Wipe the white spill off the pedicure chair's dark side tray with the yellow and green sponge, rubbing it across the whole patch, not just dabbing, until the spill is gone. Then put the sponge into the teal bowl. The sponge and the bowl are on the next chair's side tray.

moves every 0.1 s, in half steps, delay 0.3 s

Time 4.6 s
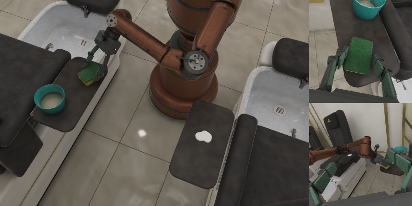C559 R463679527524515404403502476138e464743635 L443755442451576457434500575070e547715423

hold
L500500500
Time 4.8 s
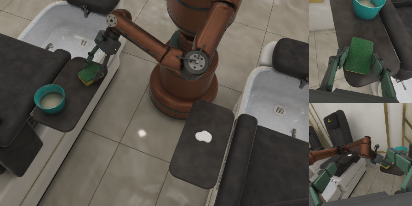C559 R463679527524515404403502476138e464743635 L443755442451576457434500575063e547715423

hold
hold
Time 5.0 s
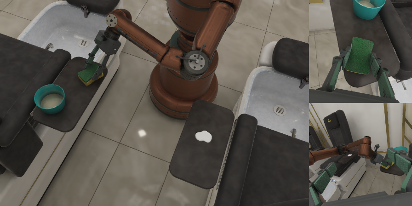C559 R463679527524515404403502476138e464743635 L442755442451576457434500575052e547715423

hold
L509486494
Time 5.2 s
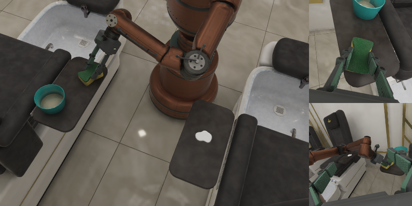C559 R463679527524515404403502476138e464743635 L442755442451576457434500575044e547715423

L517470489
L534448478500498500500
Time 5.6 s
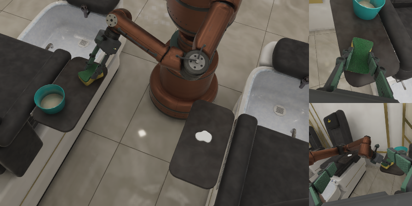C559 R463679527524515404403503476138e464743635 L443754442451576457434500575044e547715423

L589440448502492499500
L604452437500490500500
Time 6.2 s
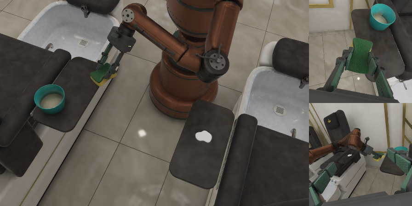C559 R463679527524515404403503476138e464743635 L461739431453576455430499572044e562706415

L618498429499486498500
L618498429502486499500
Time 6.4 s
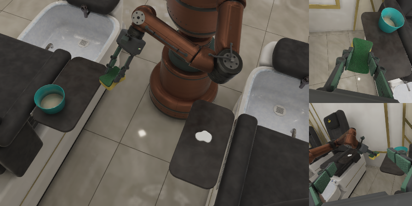C559 R463679527524515404403503476138e464743634 L471738425455576453428500569044e572702412

L619500431502486499500
L615500433502484499500
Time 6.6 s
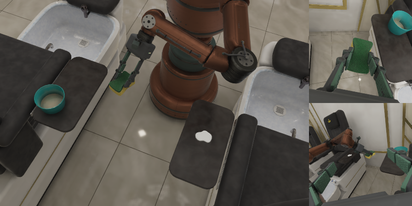C559 R463679527524515404403503476138e464743635 L482738419457576451425500566044e584697410

L613500434499486498500
L605498439499486498500
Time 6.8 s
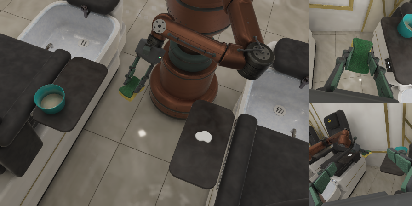C559 R463679527524515404403503476138e464743634 L492738412459576450422499563044e596690410

L602498442499488498500e534286581
L600500443499488498500
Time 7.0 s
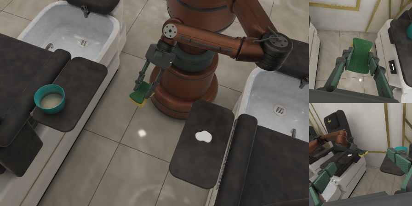C559 R463679527524515404403502476138e464743634 L502738407461576448419499559044e607679412

L608502436502488499500
L613510433502488499500
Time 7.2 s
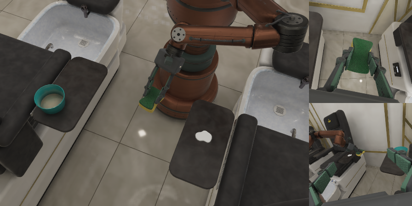C559 R463679527524515404403502476138e464743634 L512738401463576446417500556044e615662417

L613520433502490499500
L604530442499492498500
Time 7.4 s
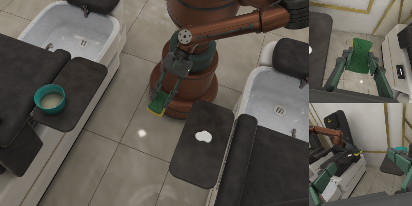C559 R463679528524515404403502476138e464743635 L520738396465576445415500553044e616644425

L589540448499494498500
L574546458
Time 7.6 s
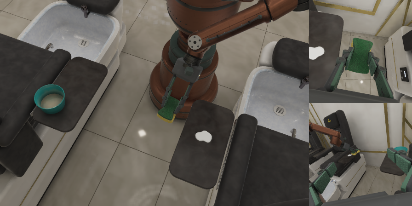C559 R463679527524515404403502476138e464743635 L530739390467576444413499550044e617633432

L556548467
L541546477500498500500
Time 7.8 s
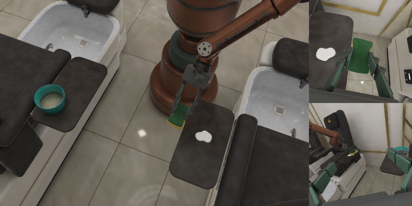C559 R463679527524515404403503476138e464743635 L539742385469576444412500548044e617628436

L528540484
L518528491
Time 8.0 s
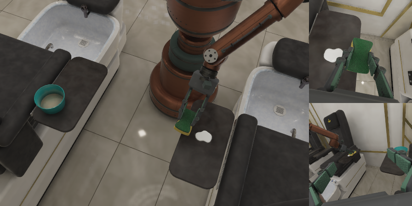C559 R463679527524515404403503476138e464743635 L546746381469576443412500547044e618628437

hold
hold
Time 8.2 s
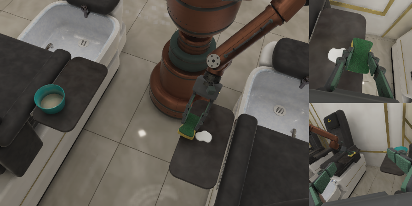C559 R463679527524515404403503476138e464743635 L550751379469576443412499547044e619631435

hold
hold
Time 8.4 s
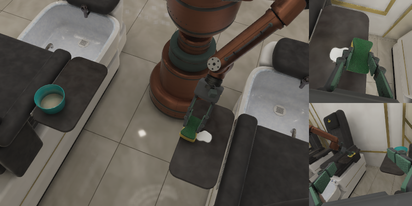C559 R463679527524515404403502476138e464743635 L551753378469576443412499547044e619631434

hold
hold
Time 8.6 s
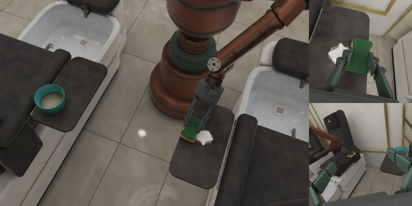C559 R463679527524515404403502476138e464743635 L551753378469576443412500547044e619632434

hold
hold
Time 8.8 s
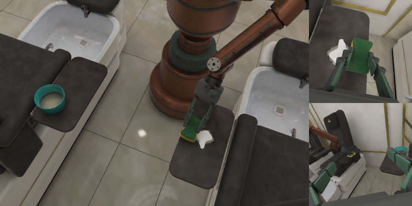C559 R463679527524515404403502476138e464743635 L551753378470576443412500547044e619632434

hold
hold
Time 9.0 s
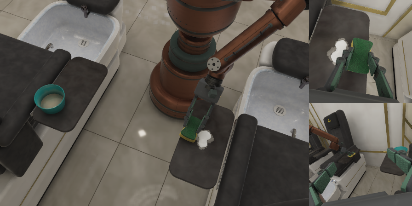C559 R463679527524515404403502476138e464743635 L551753378470576443412500547044e619632434

hold
hold
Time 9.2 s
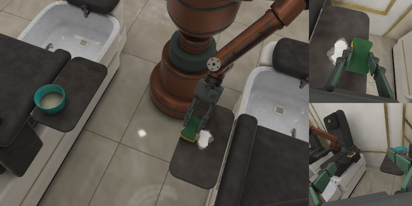C559 R463679527524515404403502476138e464743635 L551753378470576443412500547044e619632434

hold
hold
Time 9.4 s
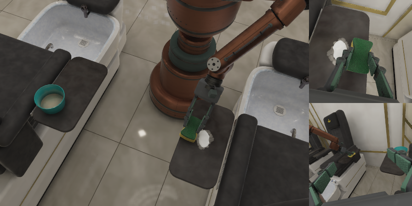C559 R463679527524515404403502476138e464743635 L551753378470576443412500547044e619632434

L501502502
L498512501
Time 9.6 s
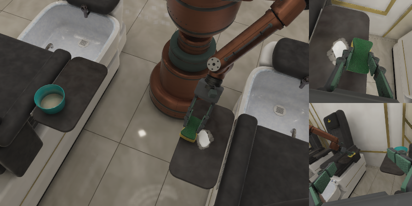C559 R463679527524515404403502476138e464743635 L551753378470576443412500547044e619632434

L498520501499500498500
L506520498
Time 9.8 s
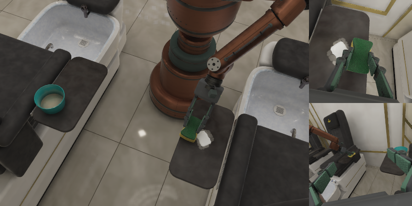C559 R463679527524515404403502476138e464743635 L551753378470576443412500547044e619632434

L515512494
L524506490
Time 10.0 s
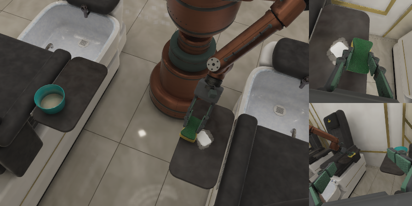C559 R463679527524515404403502476138e464743635 L550754379470576443412500547044e619632434

L530502488
L533502487
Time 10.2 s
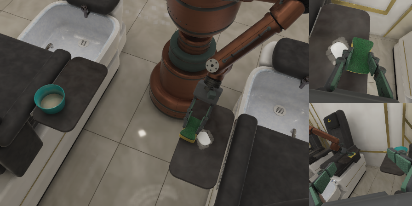C559 R463679527524515404403502476138e464743635 L551755378470576443412501547044e619634432

L533504487
L533504487
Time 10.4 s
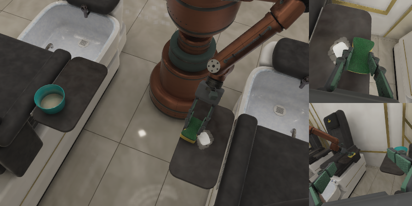C559 R463679528524515404403502476138e464743635 L552755378470576443412500547044e620634433

L533504487
L535504486
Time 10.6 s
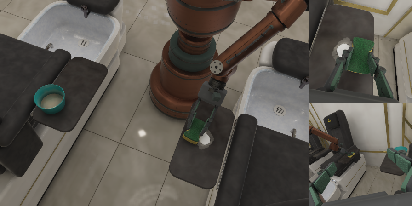C559 R463679527524515404403502476138e464743635 L555755377470576443412500547044e620633434

L535504486
L535504486
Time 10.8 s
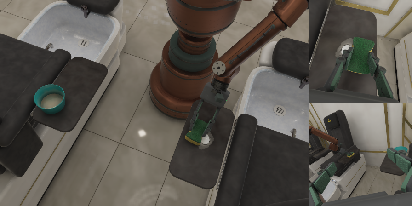C559 R463679527524515404403503476138e464743635 L557755375470576443412500547044e620632434

L535504486
L534504493
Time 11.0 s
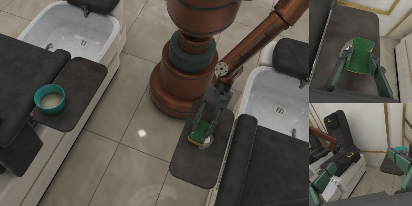C559 R463679527524515404403503476138e464743635 L560755374470576443412500547044e621631435

L533504506
L525504531
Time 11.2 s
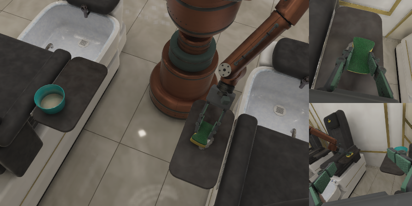C559 R463679527524515404403503476138e464743635 L563755373470576443412500547044e621631436

L514504551
L492504561
